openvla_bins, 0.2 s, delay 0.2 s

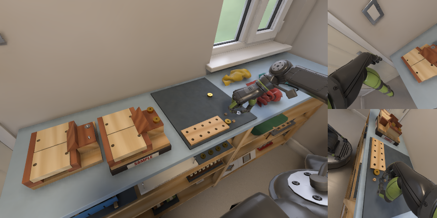R 327 18 659, 0 73 69, -100 3 -3, 6, tips 18 31 107, 18 61 108, 6 44 65, -10 42 58, -22 41 52. L -501 24 267, 1 73 68, 45 61 -65, 96, tips 15 12 123, 21 -106 124, 4 -106 125, -13 -107 122, -28 -104 102. Base. Camera 519, 0 -73 -69

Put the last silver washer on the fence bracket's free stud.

94 126 115 130 139 137 0 128 128 128 128 128 128 128 128 128 128 128 128 128 128 128 128 128 128 128 128 128 255 128 128 128 128 128 128 128 128 128 128 128 128 128 128 128 128 128 128
